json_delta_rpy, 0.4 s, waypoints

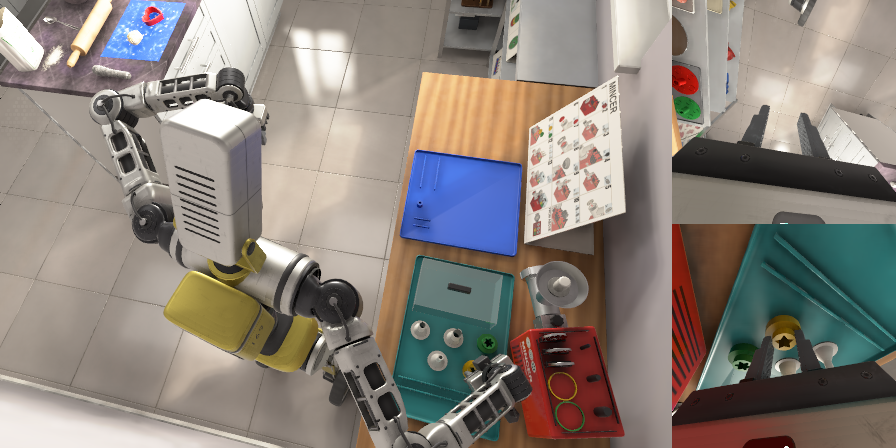R 106 -554 886, 14 22 -97, -84 54 0, 31. L 389 204 1125, 0 0 -100, -27 96 0, 40. Base. Camera -113 -379 2076, 34 25 -90, 43 -90 -9

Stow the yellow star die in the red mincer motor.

{"right": {"position": {"x": 0.2, "y": -2.7, "z": 13.0}, "rotation": {"roll": -0.7, "pitch": -0.1, "yaw": 0.0}, "grip": 0.19}, "left": {"position": {"x": 0.0, "y": 0.1, "z": 0.3}}, "base": {"forward": -0.1, "left": 0.0, "turn_left": 0.0}}
